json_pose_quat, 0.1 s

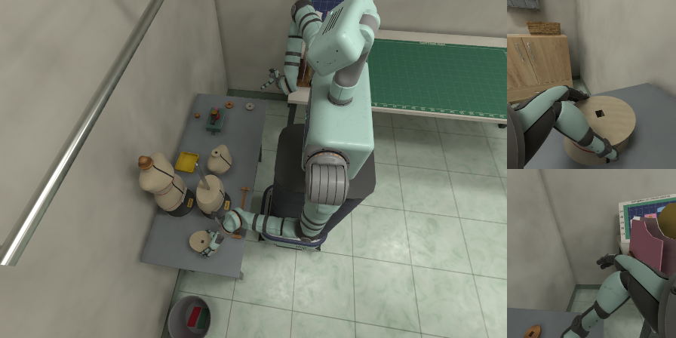R 277 -476 221, 78 -17 -60, -21 -98 0, 81, tips 13 -26 94, 18 104 95, 4 105 95. L 425 360 50, 70 -2 -71, 2 -100 5, 81, tips 13 11 103, 19 -89 104, 3 -83 105. Base. Camera 155 519 1134, 10 -45 -89, -99 -16 -2
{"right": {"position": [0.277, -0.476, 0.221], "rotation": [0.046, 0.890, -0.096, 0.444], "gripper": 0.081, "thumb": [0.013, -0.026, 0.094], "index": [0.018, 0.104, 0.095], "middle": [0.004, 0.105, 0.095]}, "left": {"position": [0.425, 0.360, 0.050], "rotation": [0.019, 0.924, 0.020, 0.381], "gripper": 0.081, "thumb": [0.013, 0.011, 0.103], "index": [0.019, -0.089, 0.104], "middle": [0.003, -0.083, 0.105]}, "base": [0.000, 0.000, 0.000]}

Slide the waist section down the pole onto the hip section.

{"right": {"rotation": [0.046, 0.890, -0.096, 0.443], "thumb": [0.012, -0.026, 0.094]}, "left": {"position": [0.425, 0.360, 0.052], "rotation": [0.019, 0.924, 0.020, 0.380], "gripper": 0.070, "thumb": [0.013, -0.023, 0.106], "index": [0.017, -0.068, 0.108], "middle": [0.003, -0.072, 0.105]}}
